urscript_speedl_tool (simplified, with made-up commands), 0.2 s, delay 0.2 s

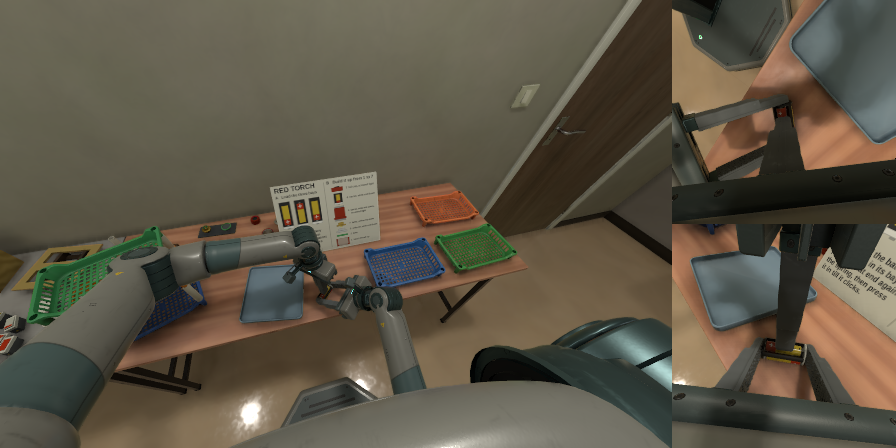R -36 755 341, -66 65 38, 50 0 87, 62. L -42 733 344, 16 99 -5, -84 16 52, 0. Base. Camera 776, 0 75 66, 100 0 0

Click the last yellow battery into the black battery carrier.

right: speedl(in_tool([0.000, 0.000, 0.000, 0.00, 0.00, 0.00]), a=5)
right: rq_move(151)
left: speedl(in_tool([-0.004, -0.001, -0.043, 0.00, 0.00, 0.00]), a=5)
left: rq_move(255)
set_base([0.000, 0.000, 0.00])
